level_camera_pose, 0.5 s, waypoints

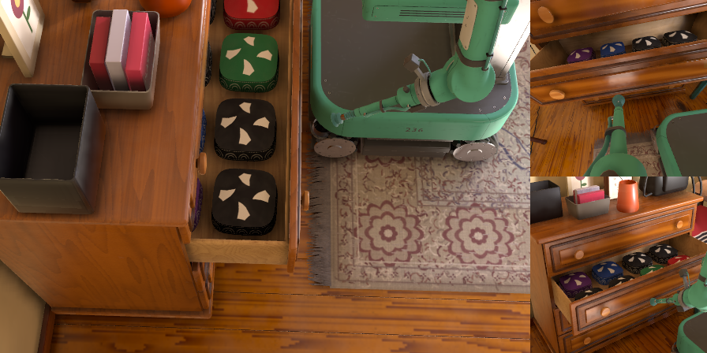R 156 1378 773, -80 59 2, 3 0 100, 40. Camera 1446, 0 91 42, 100 0 0
R539844443420559502503500600040

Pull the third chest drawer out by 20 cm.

done
